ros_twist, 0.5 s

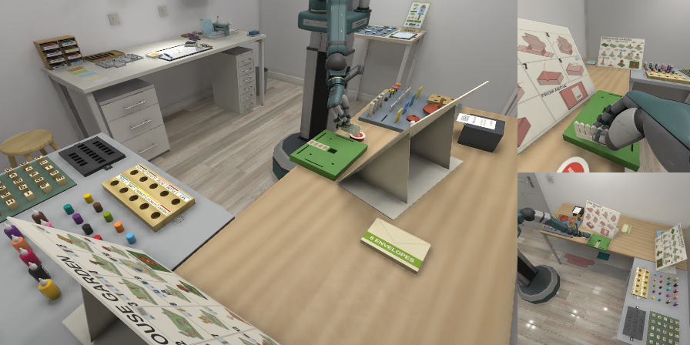R 670 472 881, 5 60 -80, 100 -6 2, 0, tips 15 38 124, 24 53 126, 6 53 125. Base. Camera 1551 794 1357, -60 -51 -62, -63 77 -2

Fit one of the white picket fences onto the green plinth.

twist: {linear: {x: 0.005, y: -0.006, z: -0.011}, angular: {x: 0.02, y: -0.01, z: 0.00}}
gripper: {position: 0.000}
thumb: {thumb_x: 0.000, thumb_y: 0.000, thumb_z: 0.000}
index: {index_x: 0.000, index_y: 0.000, index_z: 0.000}
middle: {middle_x: 0.000, middle_y: 0.000, middle_z: 0.000}
cmd_vel: {linear: {x: 0.000, y: 0.000}, angular: {z: 0.000}}
